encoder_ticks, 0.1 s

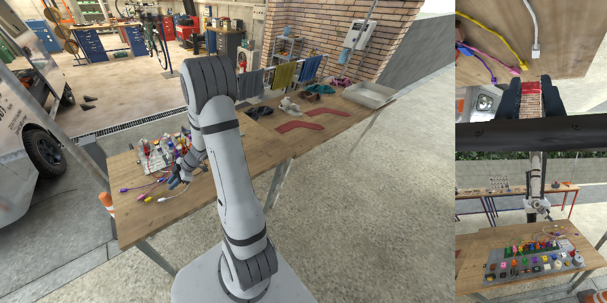R joints 9 28 129 71 48 26, 486 88 92, 15 69 -71, -99 16 -6, 24. Torso joints 523. Base. Camera -7 106 708, 60 -39 -70, -54 -84 0
2155,2367,3521,2860,2593,2346,24,523,0,0,2048

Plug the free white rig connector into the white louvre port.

2165,2433,3527,2947,2634,2278,24,523,0,0,2048
